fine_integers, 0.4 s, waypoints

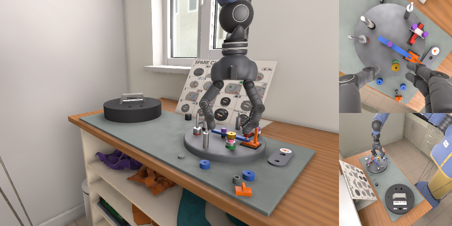R 746 -303 98, 3 -2 -100, 74 -67 3, 67, tips 0 -52 177, 15 37 178, -15 38 178. Base. Camera 362 -701 278, 43 86 -27, 89 -45 -1
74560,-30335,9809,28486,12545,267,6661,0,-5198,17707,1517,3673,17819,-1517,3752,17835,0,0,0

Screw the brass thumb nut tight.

74523,-30314,8468,28491,12531,297,3861,0,-3329,17711,1517,2470,17820,-1517,2449,17835,2,1,-2
